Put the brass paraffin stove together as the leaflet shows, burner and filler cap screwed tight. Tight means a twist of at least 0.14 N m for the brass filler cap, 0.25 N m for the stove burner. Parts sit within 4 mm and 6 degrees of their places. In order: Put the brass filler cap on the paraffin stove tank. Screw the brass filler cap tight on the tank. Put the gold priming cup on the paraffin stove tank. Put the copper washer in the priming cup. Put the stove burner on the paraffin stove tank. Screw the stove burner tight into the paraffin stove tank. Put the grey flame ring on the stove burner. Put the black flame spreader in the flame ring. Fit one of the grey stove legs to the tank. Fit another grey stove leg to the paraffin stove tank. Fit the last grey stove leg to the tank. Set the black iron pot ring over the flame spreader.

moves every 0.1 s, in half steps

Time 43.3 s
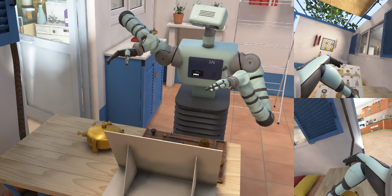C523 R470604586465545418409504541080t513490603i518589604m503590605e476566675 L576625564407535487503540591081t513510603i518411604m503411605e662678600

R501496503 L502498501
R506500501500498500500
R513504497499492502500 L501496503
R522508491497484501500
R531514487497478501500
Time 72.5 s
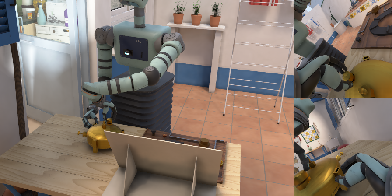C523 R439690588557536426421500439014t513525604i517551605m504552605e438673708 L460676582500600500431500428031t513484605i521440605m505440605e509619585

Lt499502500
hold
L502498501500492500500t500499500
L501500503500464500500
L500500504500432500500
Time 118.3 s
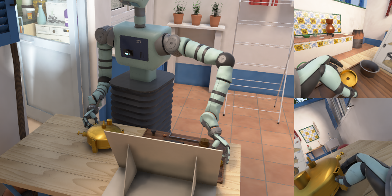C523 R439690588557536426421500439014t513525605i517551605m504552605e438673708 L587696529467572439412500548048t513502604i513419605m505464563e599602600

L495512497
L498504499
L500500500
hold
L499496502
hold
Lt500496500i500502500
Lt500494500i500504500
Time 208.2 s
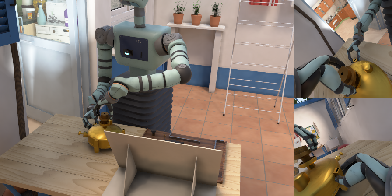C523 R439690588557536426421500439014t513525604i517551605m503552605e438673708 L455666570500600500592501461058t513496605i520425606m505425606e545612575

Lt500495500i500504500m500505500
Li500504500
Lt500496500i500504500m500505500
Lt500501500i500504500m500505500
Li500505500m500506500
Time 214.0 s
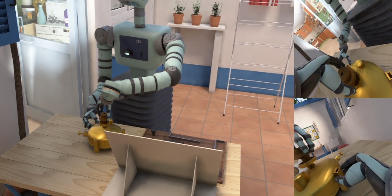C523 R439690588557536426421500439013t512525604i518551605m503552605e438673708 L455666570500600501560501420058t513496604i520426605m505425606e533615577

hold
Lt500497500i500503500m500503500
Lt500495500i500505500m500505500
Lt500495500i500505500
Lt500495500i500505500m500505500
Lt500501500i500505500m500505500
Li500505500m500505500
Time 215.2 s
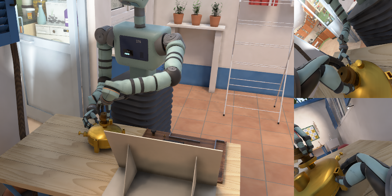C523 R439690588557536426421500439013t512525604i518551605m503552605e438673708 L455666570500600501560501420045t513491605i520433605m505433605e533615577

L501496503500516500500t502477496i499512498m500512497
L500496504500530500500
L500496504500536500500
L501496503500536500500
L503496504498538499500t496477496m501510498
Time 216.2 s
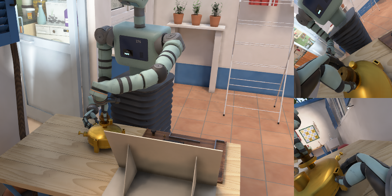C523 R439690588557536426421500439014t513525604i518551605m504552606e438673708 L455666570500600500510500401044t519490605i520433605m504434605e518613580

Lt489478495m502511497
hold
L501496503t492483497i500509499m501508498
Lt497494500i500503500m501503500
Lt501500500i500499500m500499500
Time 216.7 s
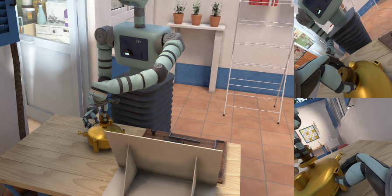C523 R439690588557536426421500439013t513525604i518551605m504552606e438673708 L455666570500600500510500401046t518491605i520433605m504433606e518613580

Lt501501500i500498500
Lt500501500i500498500m500498500
L501498503500502500500t500502500i500497500m500498500
Lt499505500i500494500m500493500
Lt496504500i500495500m501494500
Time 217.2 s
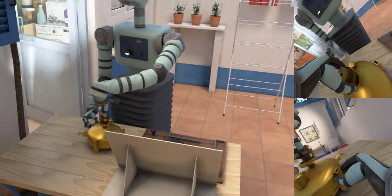C523 R439690588557536426421500439013t513525604i518551605m504552606e438673708 L455666570500600500509500400055t518495605i520427605m504428606e517613580

Lt496502500
Lt496500500
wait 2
Rt501511497i500493498m500497499 Lt499500500
Rt499500500i500499500m500499500
Rt500499500i500501500m500501500 Lm501500500
Rt500499500i500502500m500502500
Rt500499500i500502500m500503500
Rt500498500i500503500m500503500
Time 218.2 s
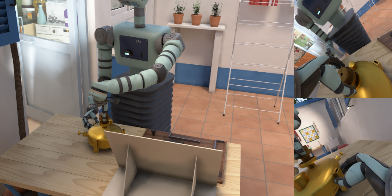C523 R439690588557536426421500439019t513522605i518553605m504554606e438673708 L455666570500600500509500400058t513497605i520426605m506425606e517613580

Rt500493499i500509500m500509499
Rt500488499i500514500m500514499
Rt500488500i500514500m500514500
hold
Ri500505500m500504500
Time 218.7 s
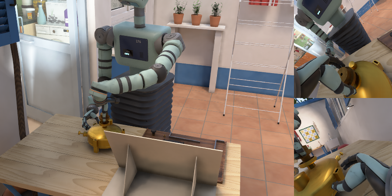C523 R439690588557536426421500439049t512508605i518570605m504570606e438673708 L455666570500600500509500400058t513497605i520426605m506425606e517613580

hold
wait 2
R496494507 L501496503500498500500
R487488518 L501494503500492500500
R479476530 L501490503500486500500
R471458541 L501486503500478500500
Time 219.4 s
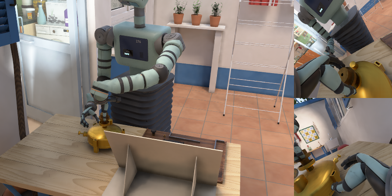C523 R436686593557536426421500439050t512508605i518570605m504570605e436673712 L455665570500600500517500401058t513497605i520426605m506425606e519613579

R461442543500502500500 L501482503500472500500e528490489
R456430539502502501500e463494529 L501474503500468500500
R447428530505506503500e457494514 L502464501500468500500
R433432523508510506500e459494502 L502458501502468501500
R421440519510512507500e461494494 L502460501502474501500
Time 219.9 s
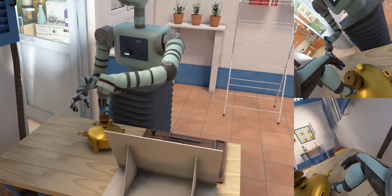C523 R420669601552542425418501443050t512508605i518571605m504570605e427671719 L455657570500600501545500411058t513497605i520426605m506425606e528609576

R415444518512512508500 L502468501500484500500
R412446519513514509500 L501480503500490500500
R411446521514514507500 L501490503
R412446519513514509500
R411446518515516510500
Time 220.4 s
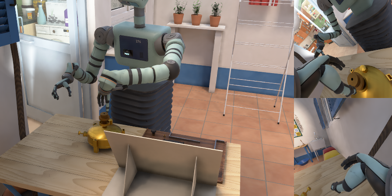C523 R395655607539555426411501455050t512508605i518571605m504570605e413668715 L455654570500600501550500414058t513497605i520426605m506425606e531607575

R415448518513514509500
R422450517512512508500
R436458513510512507500
R455472509509508504500
R477482506505504503500
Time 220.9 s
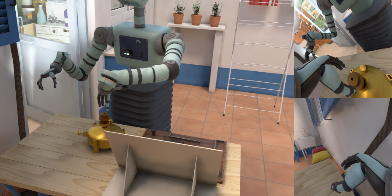C523 R377645610528564429407500463050t512508605i518571605m504570605e400662710 L455654570500600501550500413058t513497605i520426605m506425606e531607575

R491490504
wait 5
R504498502
hold
hold
R502498501
hold
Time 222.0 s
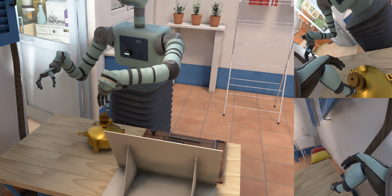C523 R377645611528564429407500464050t512508605i518571605m504570605e399661710 L455654570500600501550500413058t513497605i520426605m506425606e531607575

hold
R502496501 Lt499501500i500498501m500499500
Lt499505500i499493501m499495500
Lt500510500i498489500m498490500
Lt500512499i498489499m498487500
Lt500509498i499493498m499490499
hold
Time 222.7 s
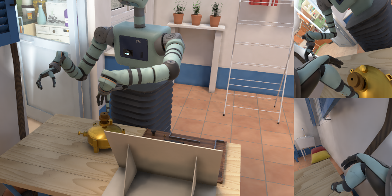C523 R377645611528564429407500464050t512508605i518571605m504570605e399661710 L455654570500600501550500413081t513509604i518413605m504413606e531607575

hold
Lt500501500
hold
L507496499497502501500t500497501i499500500m500504500
L519496494494504499500
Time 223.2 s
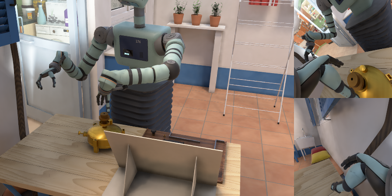C523 R377645611528564429407500464050t512508605i518571605m504570605e399661710 L456654570500600500550500413081t512510603i518415606m504411605e532607575

L536494487489506499500
L557492479483512498500i500499500
L576490473478518496500
L588488468474520494500
L594488464473522491500
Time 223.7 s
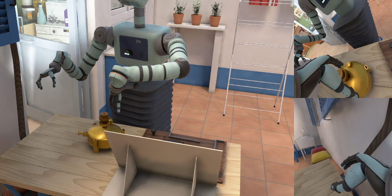C523 R377645611528564429407500464050t512508605i518571605m504570605e399661710 L472652562501598482538483409080t512508604i517415605m504415605e545604574

L594490464475524488500
L592496463476524486500
L589506464478526482500
L588518463480528481500
L587530465482528478500
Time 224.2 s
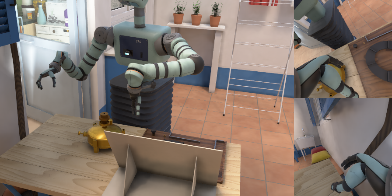C523 R377645611528564429407500464050t512508605i518571605m504570605e399661710 L497654551506591460512459409080t512508604i517415605m504415605e560600576

L586538467483528476500
L584540466485528477500
L584540466486528475500
L584540466489528472500
L584540466492528471500
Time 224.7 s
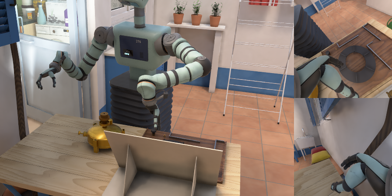C523 R377645611528564429407500464050t512508605i518571605m504570605e399661710 L520665540513583446478449417080t512508604i517415605m504415605e568603579

L585542464494528468500
L587540465496530467500
L584538466498530468500
L587536465499528466500
L588532463500526464500
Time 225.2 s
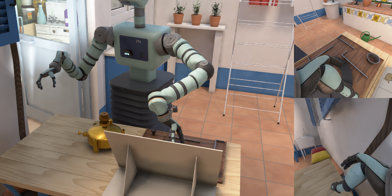C523 R377645611528564429407500464050t512508605i518571605m504570605e399661710 L544676529521576439443459429080t512508604i517415605m504415605e572609581

L588528463503526462500
L588526463508526462500
L586522462510524462500
L582520465510522462500
L568516471508518466500
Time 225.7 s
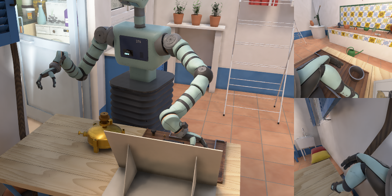C523 R377645610528564429407500464050t512508605i518571605m504570605e399661710 L567684518533572439419488443080t512508604i517415605m504415605e571616583

L547510481505512476500
L528506489503508486500
L513500497
L504496502
L501496503500500500500
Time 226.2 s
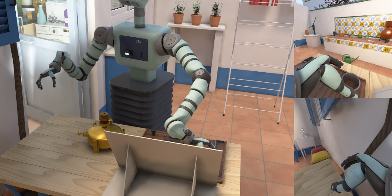C523 R377645611528564429407500464050t512508605i518571605m504570605e399661710 L575685515537569438414500448080t512508604i517415605m504415605e570619583

hold
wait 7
L498496504
hold
hold
L503506499
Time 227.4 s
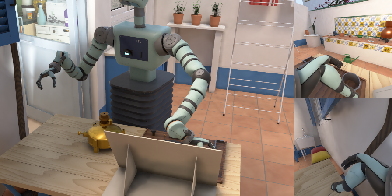C523 R377645610528564429407500464050t512508605i518571605m504570605e399661710 L574685515537569439414500448080t512508604i517415605m504415605e570619583

L504518497
L504528493
L507534490
L507528490
L505520494
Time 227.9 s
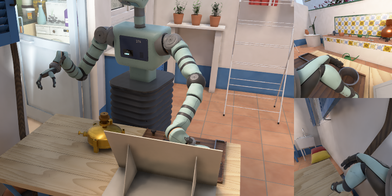C523 R377645610528564429407500464050t512508605i518571605m504570605e399661710 L576694512538570439415501448080t512508604i517415605m504415605e563625583

L502512496
L501504498
hold
hold
Lt500496500i500501500m500504500
Lt500493501i500503500m500506501
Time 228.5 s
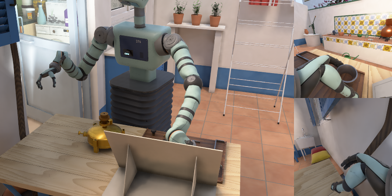C523 R377645611528564429407500464050t512508605i518571605m504570605e399661710 L576696511537569439414500448079t513507604i517415606m504415605e561627583

Lt500494500i501503499m500506500
Lt500495500i501504500m500505500
Lt500496500i500504500m500505500
Lt500495500i500506500m500505500
Lt500495500m500505500
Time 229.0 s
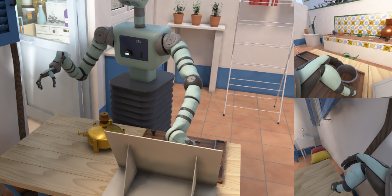C523 R377645611528564429407500464050t512508605i518571605m504570605e399661710 L576696511537569439414500448062t513498605i518422605m504424605e561627583

Lt500495500i500505500m500505500
Lt500495500i500505500m500505500
Lt500496500i500505500m500505500
Lt500496500i500505500m500505500
Lt500496500i500505500m499505500
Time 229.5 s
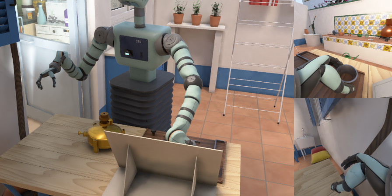C523 R377645610528564429407500464050t512508605i518571605m504570605e399661710 L576696511538569439414500448048t513492605i518430605m504432605e561627583

Lt500496500i500505500m499505500
Lt500496500i500505500m500505500
Lt500498500i500501500m501500500
Lt500494500i500502500m500501500
Lt501489499i500505499m500502499
Lt501488499i500506499m500503499
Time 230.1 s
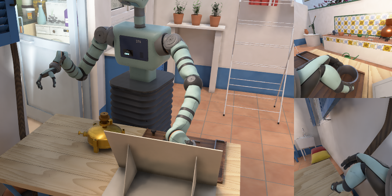C523 R377645610528564429407500464050t512508605i518571605m504570605e399661710 L576696511537569439414500448043t513489605i518433605m503434605e561627583

Lt501488498i500507499m500505499
L501492503i500508499
L500482504
L497462505
L493446505502504501500
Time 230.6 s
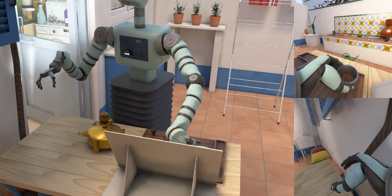C523 R377645610528564429407500464050t512508605i518571605m504570605e399661710 L576692511537569439414500448042t513489604i518434605m503435605e564624583

L478440513504510500500
L457444523508516502500e533454496
L437454531513524502500
L425466539514528503500
L420474540514532503500
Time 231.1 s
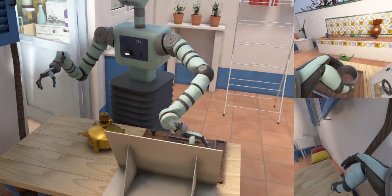C523 R377645611528564429407500464050t512508605i518571605m504570605e399661710 L563680518525575439406503465042t513489604i518434605m503435605e573613583

L417476541514534503500
L414472542513534502500
L414468542510534503500
L416466543510534503500
L414464542507536504500
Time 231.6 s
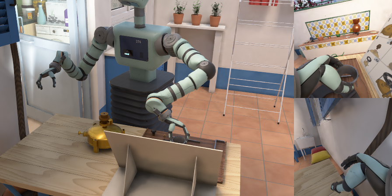C523 R377645610528564429407500464050t512508605i518571605m504570605e399661710 L539673530504582443400503497042t513489604i518434605m503435605e574608582

L414462542507536504500
L414462542505536503500
L414462542505536503500
L414460542503536504500
L413460544500534504500
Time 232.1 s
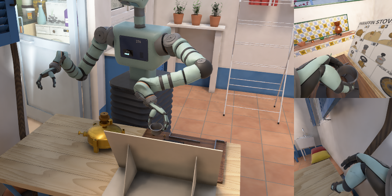C523 R377645611528564429407500464050t512508605i518571605m504570605e399661710 L515663541483584448405500531042t513489604i518434605m503435605e569605579

L412460543497534505500
L412460543496536507500
L411460545495536506500
L411464545495534506500
L412468543495532506500
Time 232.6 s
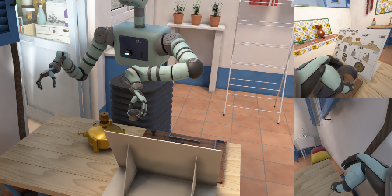C523 R377645611528564429407500464050t512508605i518571605m504570605e399661710 L490653554463581454420498560042t513489604i518434605m503435605e557605576

L411478545492532507500
L410490547491532509500
L410498547488530510500t499488499i500507500
L412504546488528512500e441538506
L425510539490524511500
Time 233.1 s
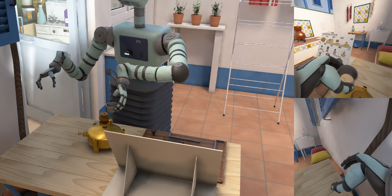C523 R377645611528564429407500464050t512508605i518571605m504570605e399661710 L464651566445573460441499581042t512489604i518434605m503435605e541611575

L446514529492518507500
L471514517496510504500
L489510508498504504500t502488499
L498506504
hold
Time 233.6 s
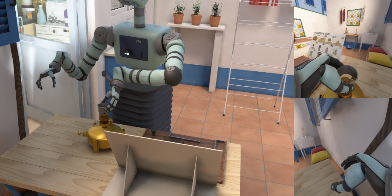C523 R377645611528564429407500464050t512508605i518571605m504570605e399661710 L455654570439570463448500585042t512489605i518434606m503435605e535615577

hold
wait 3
L504496500
hold
hold
hold
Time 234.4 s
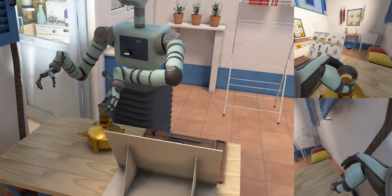C523 R377645611528564429407500464050t512508605i518571605m504570605e399661710 L456654570439570463448500585042t512489605i518434606m503435605e536615577

L504500502
L505504503
L505506503
L505506503
L504508502
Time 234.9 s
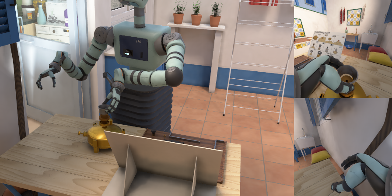C523 R377645611528564429407500464050t512508605i518571605m504570605e399661710 L457656570439570463448500585042t512489605i518434606m503435605e536616577

L502508501t502488499i499507499
L501508503
L501508503
L502508501
L502508501
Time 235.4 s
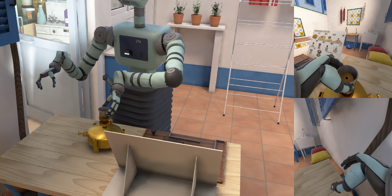C523 R377645611528564429407500464050t512508605i518571605m504570605e399661710 L456660570439570463448500585042t513489605i517434605m503435605e536617577

L504506502
L504506502
L502504501
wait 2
Lt500489499i500506499m500503499
Lt500496500i500502500m500501500
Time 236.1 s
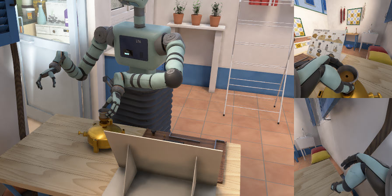C523 R377645611528564429407500464050t512508605i518571605m504570605e399661710 L456661570439570463448500585042t513489605i517434605m503435605e536618577

Lt500501500i500499500m500499500
Lt500501500i500499500m500499500
Lt500502500i500498500m500498500
Lt500502500i500498500m500498500
Lt500504500i500496500m500495500
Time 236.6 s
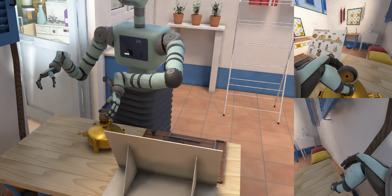C523 R377645611528564429407500464050t512508605i518571605m504570605e399661710 L456661570439570463448500585048t513492605i517431605m503433605e536618577

Lt500509500i500491500m500489500
Lt500510500i500489500m500487500
Lt500507500m500491500
hold
hold
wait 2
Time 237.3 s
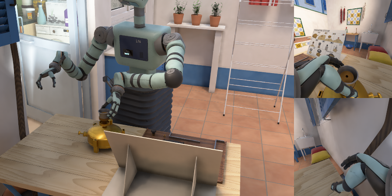C523 R377645611528564429407500464050t512508605i518571605m504570605e399661710 L456661570439570463448500585070t513502605i517420605m503420605e536618577

L503492504
L504482504
L507474504
L513466506
L515460510
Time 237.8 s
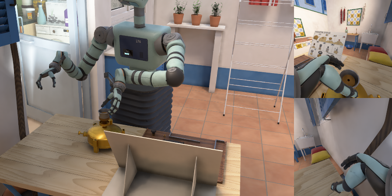C523 R377645611528564429407500464050t512508605i518571605m504570605e399661710 L458655571439570463448500586070t513502605i517420605m503420605e537616577

L514464512
L513470509
L508482506
hold
L502496501
hold
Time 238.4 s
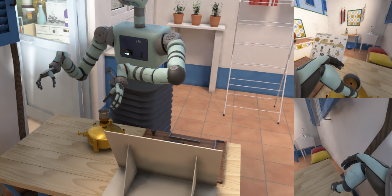C523 R377645611528564429407500464050t512508605i518571605m504570605e399661710 L460650572439570463448500585070t513502605i517420605m503420605e539614576

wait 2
Li501499500m500499500
Lt500503500i501496500m501497500
Lt500506499i502493499m501494500
Lt500507498i502493499m502492500
hold
Lm501496500
Lt500502500
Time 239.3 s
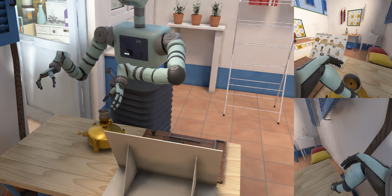C523 R377645611528564429407500464050t512508605i518571605m504570605e399661710 L460650572439570463448500585081t513510603i520411604m505410606e539614576

hold
hold
L509496504504496502500t500491502i500503501m500503500
L519494507511488505500t500486502i500509501m500509500
L529490510521478508500t500485501i500512501m500511500
L538488512529470510500t500489500i500511500m500511500
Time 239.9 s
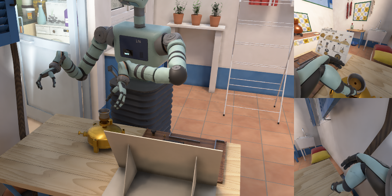C523 R377645611528564429407500464050t512508605i518571605m504570605e399661710 L465649574440571464438488578063t513497605i520422606m505420606e541614576

L547486514533464510500t500491500i500510500m500511500
L550486516535462511500t500496500i500510500m500512500
L550488516535458511500t500494500i500505500m500510500
L550488516535456511500i500503500m500505500
L550490516533456510500i500503500m500503500
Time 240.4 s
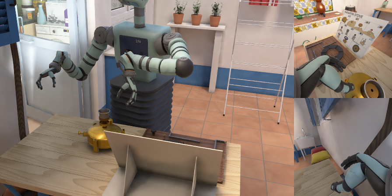C523 R377645611528564429407500464050t512508605i518571605m504570605e399661710 L479647578446576466418460542043t513488605i520432606m505433606e547603574

L550494516531454509500t500499499i500502499m500502499
L550494516531454509500t500495499i500504499m500504499
L550496516530454508500t500499500i500501500m501500500
L548496515528452507500m500499500e541488507
L548496515528450507500t500502500
